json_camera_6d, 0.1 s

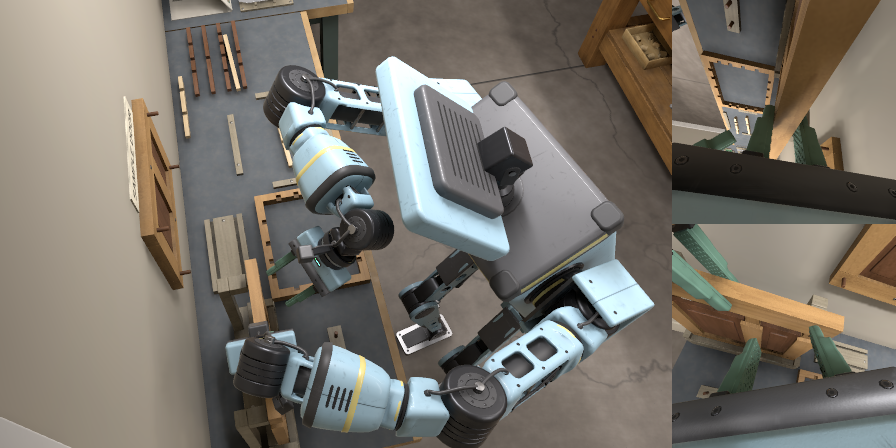R -96 112 1122, -71 49 50, -53 -84 8, 56. L -130 207 1094, -11 0 99, -98 17 -11, 22. Base. Camera 1374, 0 -48 -87
{"right": {"position": [-0.096, 0.112, 1.122], "rotation": [-0.461, 0.214, -0.861, -0.533, -0.843, 0.075], "gripper": 0.056}, "left": {"position": [-0.130, 0.207, 1.094], "rotation": [0.171, 0.985, 0.023, -0.979, 0.172, -0.109], "gripper": 0.022}, "base": [0.000, 0.000, 0.000]}

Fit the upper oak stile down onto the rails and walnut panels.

{"right": {"position": [-0.094, 0.111, 1.119], "rotation": [-0.563, 0.125, -0.817, -0.523, -0.820, 0.235], "gripper": 0.056}, "left": {"position": [-0.130, 0.206, 1.094], "rotation": [0.170, 0.985, 0.023, -0.979, 0.171, -0.110], "gripper": 0.000}, "base": [0.000, 0.000, 0.000]}
